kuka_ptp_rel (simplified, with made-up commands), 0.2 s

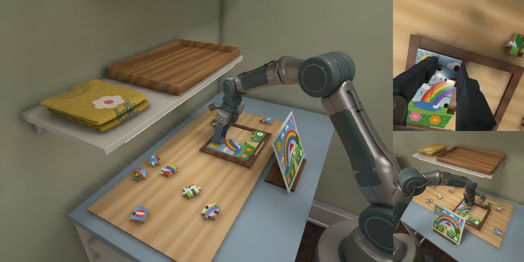R joints 11 37 83 6 49 152, 689 -111 44, 19 4 -98, 23 -97 0, 44. Torso joints 18. Base. Camera 75 653 694, 60 -59 -54, -71 -71 -1

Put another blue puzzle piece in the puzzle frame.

PTP_REL {A1 0.07, A2 -0.25, A3 0.48, A4 0.33, A5 -0.56, A6 -0.31}
GRIP(57.3)
